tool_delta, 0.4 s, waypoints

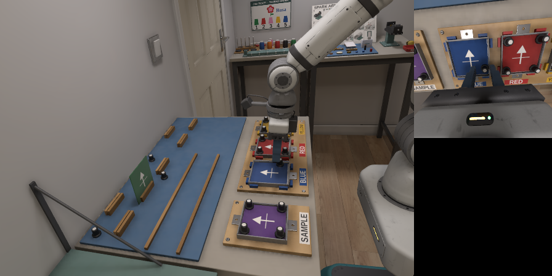R 136 445 668, -8 100 2, 26 0 97, 32. Base. Camera 506, -7 48 87, 99 13 0

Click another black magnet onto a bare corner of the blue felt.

R659463510500510500500 B500500500
